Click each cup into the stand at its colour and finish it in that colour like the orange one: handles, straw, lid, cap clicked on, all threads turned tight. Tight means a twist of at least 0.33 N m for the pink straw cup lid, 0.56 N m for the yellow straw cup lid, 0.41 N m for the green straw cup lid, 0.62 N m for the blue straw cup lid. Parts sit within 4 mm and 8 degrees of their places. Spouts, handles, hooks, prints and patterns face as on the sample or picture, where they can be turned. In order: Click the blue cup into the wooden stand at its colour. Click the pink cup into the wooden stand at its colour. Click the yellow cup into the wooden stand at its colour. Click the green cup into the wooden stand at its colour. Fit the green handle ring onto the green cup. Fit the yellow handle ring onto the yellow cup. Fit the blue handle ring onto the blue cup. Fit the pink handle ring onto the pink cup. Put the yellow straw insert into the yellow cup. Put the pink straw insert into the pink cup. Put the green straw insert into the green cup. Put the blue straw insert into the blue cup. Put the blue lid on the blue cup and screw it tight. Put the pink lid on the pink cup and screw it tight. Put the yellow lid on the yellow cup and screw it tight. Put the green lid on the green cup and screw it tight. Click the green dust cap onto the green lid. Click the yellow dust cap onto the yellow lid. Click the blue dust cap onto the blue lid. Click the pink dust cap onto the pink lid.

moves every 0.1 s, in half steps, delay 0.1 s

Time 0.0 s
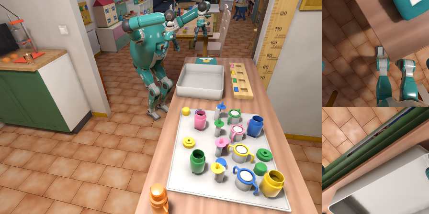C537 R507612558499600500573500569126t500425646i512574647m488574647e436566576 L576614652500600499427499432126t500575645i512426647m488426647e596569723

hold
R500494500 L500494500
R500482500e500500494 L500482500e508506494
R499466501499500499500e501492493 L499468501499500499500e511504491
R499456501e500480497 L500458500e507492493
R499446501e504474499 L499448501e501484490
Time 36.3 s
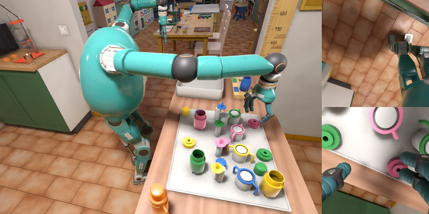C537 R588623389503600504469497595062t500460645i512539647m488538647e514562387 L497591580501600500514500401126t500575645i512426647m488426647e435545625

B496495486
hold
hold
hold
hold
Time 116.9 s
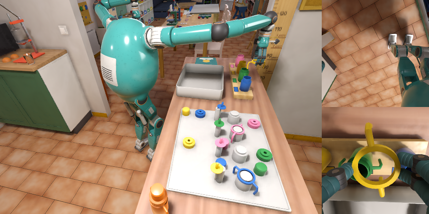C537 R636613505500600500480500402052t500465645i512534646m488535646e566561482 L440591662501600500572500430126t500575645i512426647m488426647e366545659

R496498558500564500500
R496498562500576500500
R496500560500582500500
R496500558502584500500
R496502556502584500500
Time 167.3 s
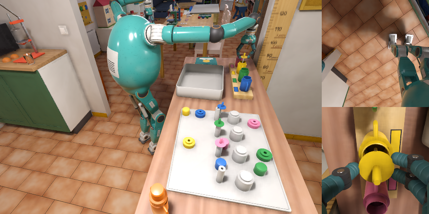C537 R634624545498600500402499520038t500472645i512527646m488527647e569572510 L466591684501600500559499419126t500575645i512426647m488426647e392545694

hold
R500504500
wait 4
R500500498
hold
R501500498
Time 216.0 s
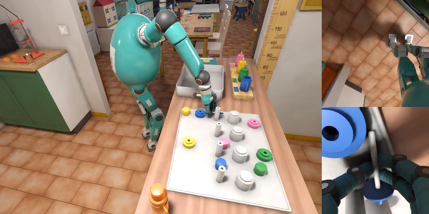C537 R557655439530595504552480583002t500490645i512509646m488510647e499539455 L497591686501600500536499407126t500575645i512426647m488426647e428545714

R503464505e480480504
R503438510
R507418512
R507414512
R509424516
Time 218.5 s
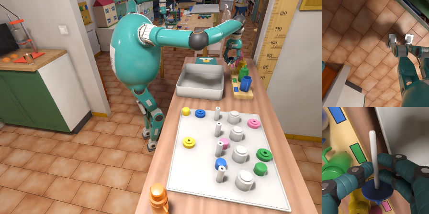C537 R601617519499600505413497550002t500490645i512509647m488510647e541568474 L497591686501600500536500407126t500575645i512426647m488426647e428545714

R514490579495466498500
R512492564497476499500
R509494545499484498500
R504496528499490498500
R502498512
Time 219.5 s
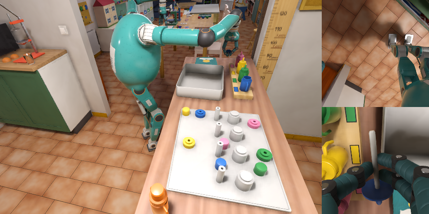C537 R605614541500600500402500521002t500490645i512509646m488510647e552570490 L497591686501600500536499407126t500575645i512426647m488426647e428545714

R486494528504496500500
R474490548511492499500
R464488563517490498500
R460488568520488498500
R461488570521486500500
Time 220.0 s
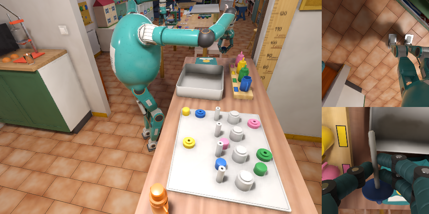C537 R597611555501599512401500513002t500490645i512509646m488510647e552571490 L497591686501600500536499407126t500575645i512426647m488426647e428545714

R462488571522484499500
R462488571525484500500
R461488570526484502500
R462488571526482502500
R462488571528482501500
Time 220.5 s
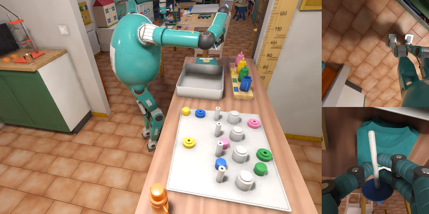C537 R587608572498595531400498499002t500490645i512509646m488510647e553574492 L497591686501600500536499407126t500575645i512426647m488426647e428545714

R463488570527482503500
R463488570526482506500
R463488570525484504500
R462488571525484504500
R462488571523484505500
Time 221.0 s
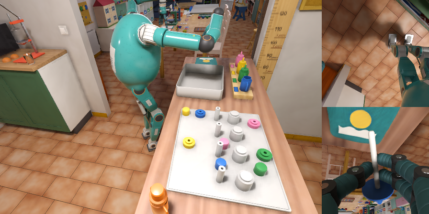C537 R577605593488584552402497482002t500490645i512509646m488510647e554580497 L497591686501600500536500407126t500575645i512426647m488426647e428545714

R463490570522486506500
R464490568519486506500
R467490561516490505500
R473492551512492505500
R481494536508494502500
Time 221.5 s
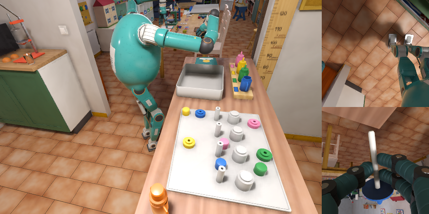C537 R567601611477573564405496470002t500490645i512509646m488510647e557587507 L497591686501600500536500407126t500575645i512426647m488426647e428545714

R489496522505496502500
R494498510
hold
hold
hold
L513496491497500499500t500492500i500508500m500508500
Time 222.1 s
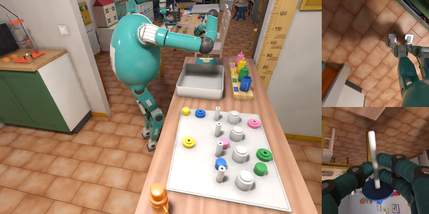C537 R564601615474571566406496467002t500490645i512509646m488510647e557588511 L497591686501600500536499407126t500575645i512426647m488426647e428545714

L530492476492500498500t500488500i500512500m500512500
L551488463485500494500t500489500i500511500m500511500
L564484454480500493500t500491499i500511499m500511499
L568482449475500491500t500493500i500511500m500511500
L570484448472500490500t500494500i500511500m500511500
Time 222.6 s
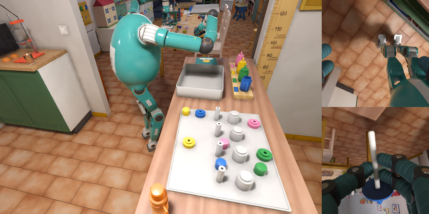C537 R564601615474571566406496467002t500490645i512509646m488510647e557588511 L507589678504599490536489407106t500562646i512439647m488439647e438546715

L570484448471500489500t500494500i500512500m500512500
L570484448471500489500t500493500i500512500m500512500
L570484448468500488500t500493500i500512500m500512500e543508495
L570484448468498488500t500492500i500505500m500505500
L570484448468498488500t500491500i500504500m500504500
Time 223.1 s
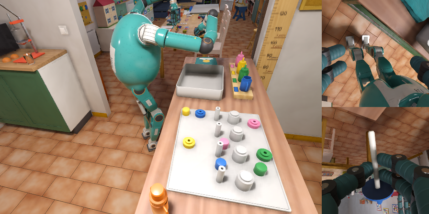C537 R564601615474571566406496467002t500490645i512509646m488510647e557588511 L526584663513592463533460414079t500553646i512457647m488457647e452549714

L570488448469500490500t500491500i500502500m500502500
Rt500509496i500494497m500494498 L569490446471500489500t500499500i500504500m500504500
L567492443474500489500t500487498i500514498m500514498
L565500439477500492500t500499500i500501500m500501500
L560508440482498492500t500485498i500508499m500508499
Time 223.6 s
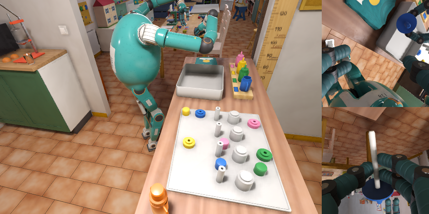C537 R564601615474571566406496467002t500490645i512509646m488510647e557588511 L545580647522576439528435429063t500543646i512463646m488463646e466555711

L550516445490498494500t500502501i500493501m500493501
L538522452496500497500t500502500
L522522465
L511516478i500497500m500497500
L502510492e504496498
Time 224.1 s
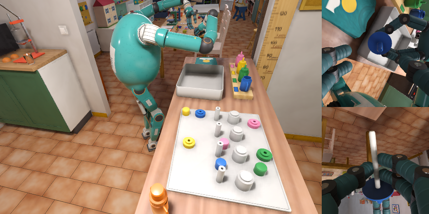C537 R564601615474571566406496467002t500491645i512509646m488510647e557588511 L558584633524569432525428435060t500539645i512462647m488462647e479560706

L499504498
hold
hold
L503500494496500497500
L504502486494498497500
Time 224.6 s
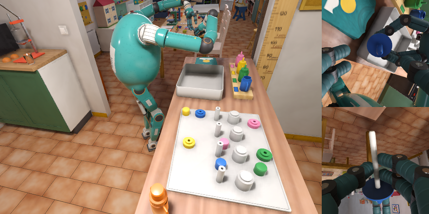C537 R564601615474571566406496467002t500491645i512509646m488510647e557588511 L558585632524569432525428435062t500540645i512461647m488461647e479560706

L506510481
L506518478
L508524477
L508524477
L508522477
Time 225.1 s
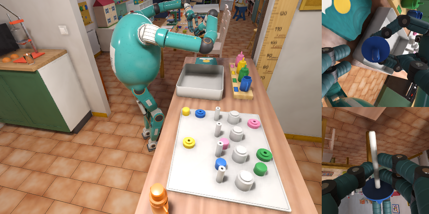C537 R564601615474571566406496467002t500491645i512509646m488510647e557588511 L560588627526567431525426438062t500540645i512461647m488461647e481562705

L508520477
L508518482
L506514485
L502508492
Rm500492497
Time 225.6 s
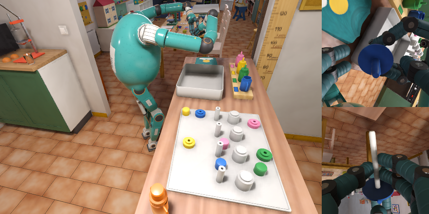C537 R564601615474571566406496467002t500491645i512509646m488510647e557588511 L562594621526567431525426438062t500540645i512461647m488461647e485565702

hold
hold
L501498502503500501500t500492500i500508500m500508500
Lt500488500i500512500m500512500
L500498500503502501500t500488500i500512500m500512500
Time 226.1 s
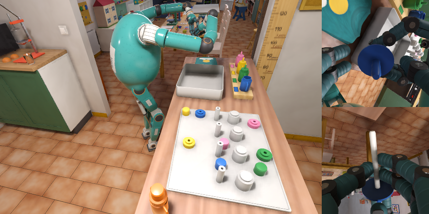C537 R564601615474571566406496467002t500491645i512509646m488510647e557588511 L562593622526568431525427437056t500537645i512464647m488464647e485564702

Lt500498500i500502500m500502500
Lt500495499i500504499m500504499
Lt500494499i500505499m500504499
Lt500492499i500506499m500506499
Lt500494499i500505499
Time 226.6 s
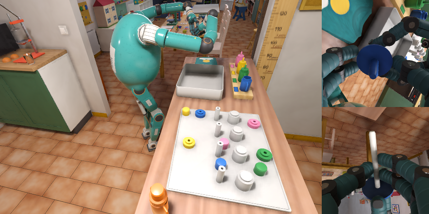C537 R564601615474571566406496467002t500491645i512509646m488510647e557588511 L562593622525569432525427436039t500528645i512472646m488472646e485564702

Rt500506498i500495499m500494498 Lt500494499i500505499m500505499
Rt500502499i500498499m500498499 Li500506499
R502498499t500499500i500501500m500501500
Rt500498500i500502500m500502500
Rt500497500i500503500m500503500
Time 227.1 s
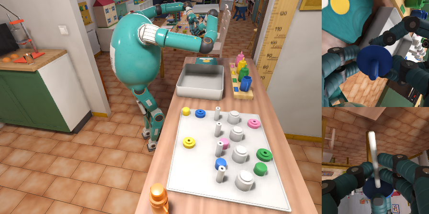C537 R564600615474571566406496467005t500489645i512510646m488512647e557588511 L562593622525569432525427436037t500527645i512473646m488474646e486564702

Rt500496500i500504500m500504500
Rt500494500i500505500m500505499
Rt500495500i500505500
Rt500496500
R501498497
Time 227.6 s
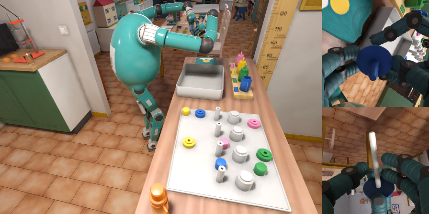C537 R565600615474571566406496467017t500483645i512516646m488517646e557588511 L562593622525569432525427436037t500527645i512474646m488474646e485564702

R503490489
R507478476
R518458454
R525446434497500499500
R528448426485500494500
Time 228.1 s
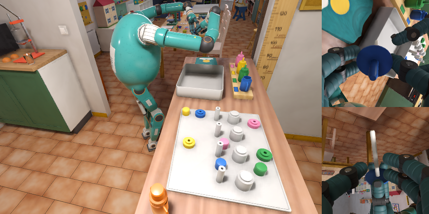C537 R568592605475571565405496468019t500481645i512517646m488518646e557583505 L562593622525569432525427436037t500527645i512474646m488474646e485564702

R527458428474500489500
R526468435468500488500
R523476442466500489500
R521484443466500489500
R520490446465500487500
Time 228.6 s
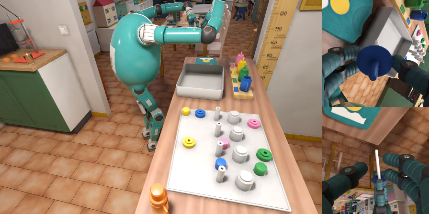C537 R575584589482587546405497468019t500481645i512517646m488518646e557570503 L562593622525569432525427436037t500527645i512474646m488474646e485564702

R521494447465500487500e496448497
R521496447467500486500e491440491
R521500443468500488500e486440487
R522502440468500488500e486444487
R522506445471500489500e486452487
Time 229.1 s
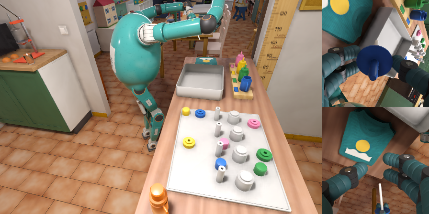C537 R581584572494598516405499469019t500481645i512517646m488518646e555556501 L562593622525569432525427436037t500527645i512474646m488474646e485563702

R520508450476500490500e486460487
R516502462485500494500e487470489
R509504475492500498500e492484493
R503502489495500498500
R501500497
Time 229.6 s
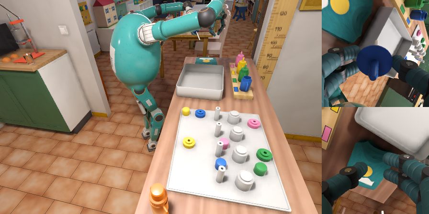C537 R585585561500600501405500469019t500481645i512517646m488518646e552547498 L562593622525569432525427436037t500527645i512474646m488474646e485564702

hold
hold
L492498511505500502500
L486496524512500505500
L480494538520500507500
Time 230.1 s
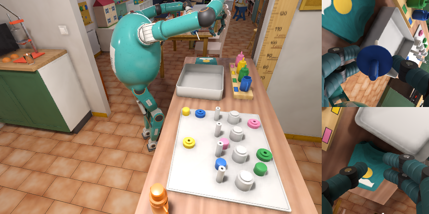C537 R585585561500600500405500469019t500481645i512517646m488518646e552547498 L560593624524572435526430433037t500527645i512474646m488474646e484562702

L475494546528500510500
L477496545532500512500
L477496542532500512500
L478496539532500512500
L479494537532500512500
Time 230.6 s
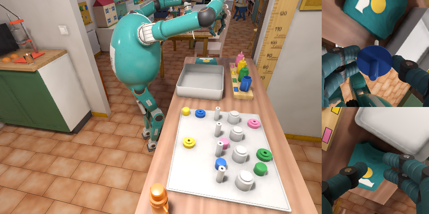C537 R585585561500600500405500469019t500481645i512517646m488518646e552547498 L555593635517588455532452418037t500527645i512474646m488474646e483554702

L479496537532500512500
L479496537532500512500
L478496539532500512500
L478496539531500510500
L477496542528500510500
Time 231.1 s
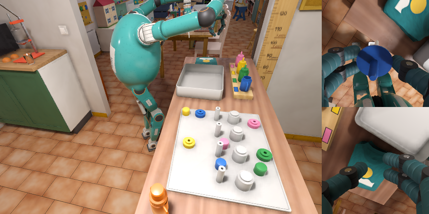C537 R585585561500600500405500469019t500481645i512517646m488518646e552547498 L548592648506599486536484408037t500527645i512474646m488474646e484544698

L476496540526502511500t500493498i500504499e496476493
L482496530518502508500
L490498519509500504500
hold
L497500504503500501500
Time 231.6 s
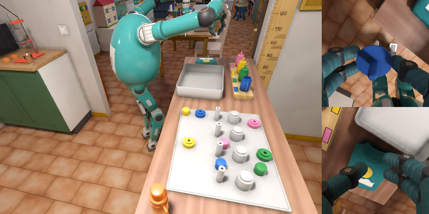C537 R585585561500600500405500469019t500481645i512517646m488518646e552547498 L544591655500600500536500407036t500527645i512473646m488474646e483541698

hold
Li500504499m500504499
Lt500499500i500503500m500503500
Lt500501501i500501501m500501501
Lt500500501i500501501
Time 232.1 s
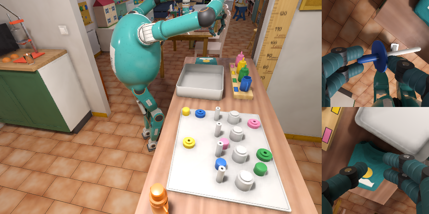C537 R585585561500600500405500469019t500481645i512517646m488518646e552547498 L544591655500600501536501407026t500521644i512478646m488478645e483541698

Lt500499500i500502500m500501500
Lt500498500m500502500
hold
Lt500498500i500502500m500502500
L501502497t500497499i500503499m500503499
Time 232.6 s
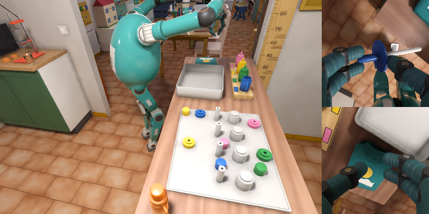C537 R585585561500600500405500469019t500481645i512517646m488518646e552547498 L544591655500600500536500407026t500521645i512479646m488479646e483541698

L504510486
L507520471497502499500
L512534448495502498500t500498500i500502500
L515546428495504498500m500502500
L515556419494506497500
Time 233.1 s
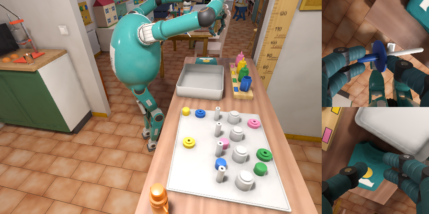C537 R585585561500600500405500469019t500481645i512517646m488518646e552547498 L546597647500600498535498406023t500520644i512480646m488480646e487543696

L516560421493506495500
L513564429492506498500t500498500i500502500m500502500e537528473
L508564441492506498500t500500501i500501501m500501501
L505542468t500498501i500503501m500503501
Lt500498501i500504501m500503501
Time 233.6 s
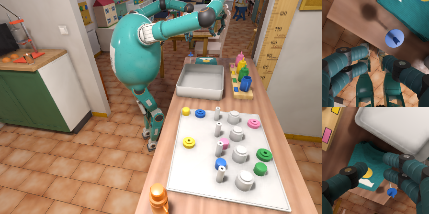C537 R585585561500600500405500469019t500481645i512517646m488518646e552547498 L549613628502600492529491405019t500518645i512482646m488482646e497551688

Lt500496501i500505500m500505500
Lt500496501i500505500m500505500
Lt500495500i500505500m500505500
R500500500 Lt500497499i500503499m500503499
L500500500t500498500i500502500m500502500
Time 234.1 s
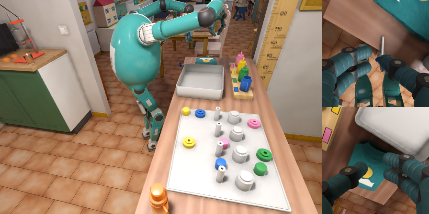C537 R585585561500600500405500469019t500481645i512517646m488518646e552547498 L549614627503600491529491405006t500512646i512489647m488489647e498552688

Lt500499500
hold
hold
hold
hold
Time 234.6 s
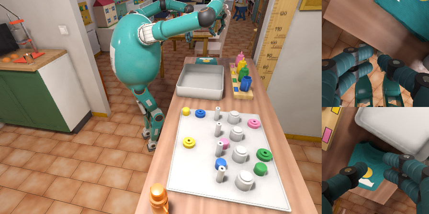C537 R585585561500600500405500469019t500481645i512517646m488518646e552547498 L549614627503600491529491405005t500511646i512490647m488490647e498552688

hold
hold
hold
hold
hold
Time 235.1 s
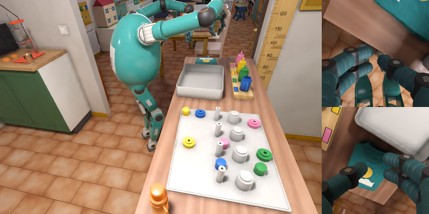C537 R585585561500600500405500469019t500481645i512517646m488518646e552547498 L549614627503600491529491405005t500511646i512490647m488490647e498552688

hold
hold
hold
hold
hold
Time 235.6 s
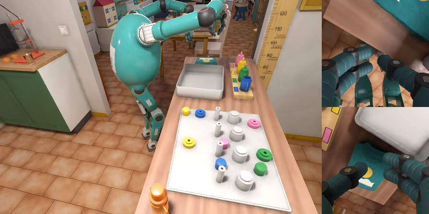C537 R585585561500600500405500469019t500481645i512517646m488518646e552547498 L549614627503600491529491405005t500511646i512490647m488490647e498552688

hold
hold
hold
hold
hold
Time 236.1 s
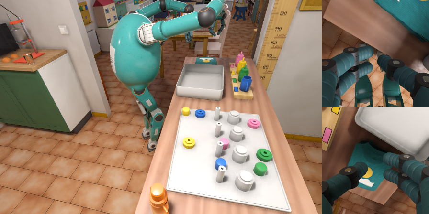C537 R585585561500600500405500469019t500481645i512517646m488518646e552547498 L549614627503600491529491405005t500511646i512490647m488490647e498552688

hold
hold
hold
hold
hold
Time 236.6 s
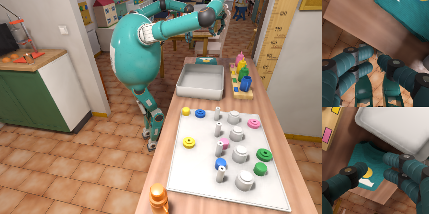C537 R585585561500600500405500469019t500481645i512517646m488518646e552547498 L549614627503600491529491405005t500511646i512490647m488490647e498552688

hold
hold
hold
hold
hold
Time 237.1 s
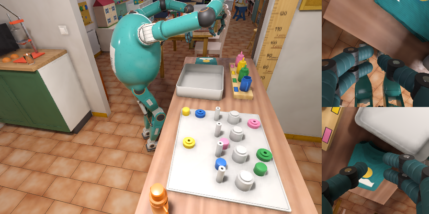C537 R585585561500600500405500469019t500481645i512517646m488518646e552547498 L549614627503600491529491405005t500511646i512490647m488490647e498552688

B499500500
B493496497
B483489492
B471481487
B460475483
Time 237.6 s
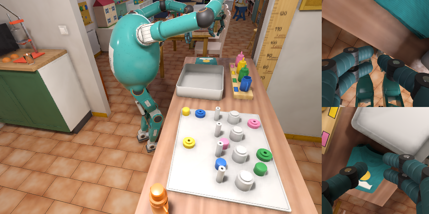C537 R582585556499600499404499470019t500481645i512517646m488518646e549547494 L547614622502600491528490404005t500511646i512490647m488490647e497552684

B453471480
B451470478
B453471479
B458474481
B465478484
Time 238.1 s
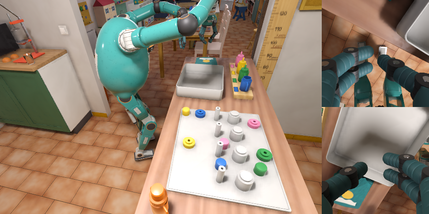C537 R559585518500600500402500478019t500481645i512517646m488518646e519547458 L530613588502600491520491402004t500511646i512490647m488490647e485552653

B476485489
B489493495
B495500497
B490505492
B479508484
